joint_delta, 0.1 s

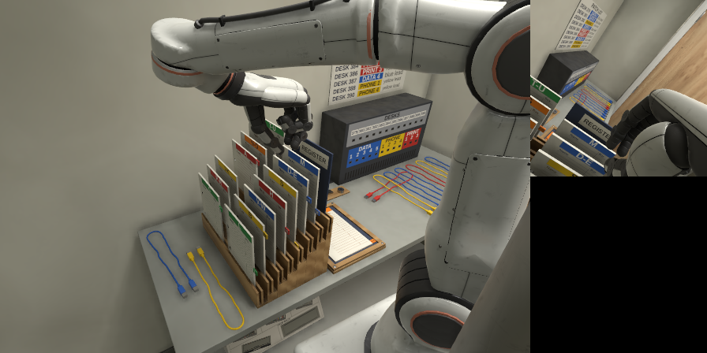R joints -38 -4 103 -102 144 62, 429 68 410, 1 -28 -96, 8 -96 28, 11, tips 22 50 177, 34 83 178, 9 83 178, -14 57 94, -30 55 85. Torso joints 503. Base. Camera -100 373 705, 76 -37 -53, -44 -90 -1

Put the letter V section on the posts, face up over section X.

R433567524450556549499t500500500r500500499l500500500 B500500500
